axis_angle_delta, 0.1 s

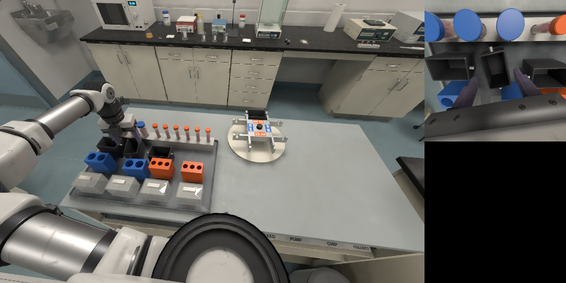R 634 389 110, 0 1 -100, 21 -98 -1, 72. Base. Head 6 50. Camera 246 8 614, 64 7 -77, 11 -99 0

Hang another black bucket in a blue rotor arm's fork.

position: 0.1 0.0 -0.5; rotation: -0.75 0.65 -0.10 0.3
base: 0.0 0.0 0.0
